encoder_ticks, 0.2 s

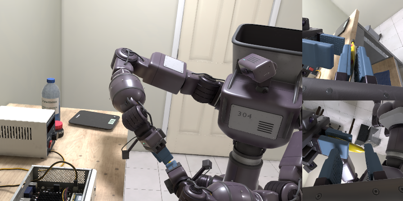R joints 112 90 -102 114 -36 56 60, 571 -243 1001, -18 65 -74, -66 -63 -40, 39. L joints 77 3 -34 59 -56 92 -138, 576 -207 977, -77 -63 -1, -32 41 -86, 10. Torso joints 157. Camera 1403 36 1516, -87 -37 -34, -42 90 10
3326,3078,887,3341,1639,2685,2729,39,2929,2081,1665,2715,1406,3093,476,10,157

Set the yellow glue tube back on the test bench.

3312,3069,929,3347,1578,2743,2500,39,2928,2082,1666,2717,1406,3092,477,10,157
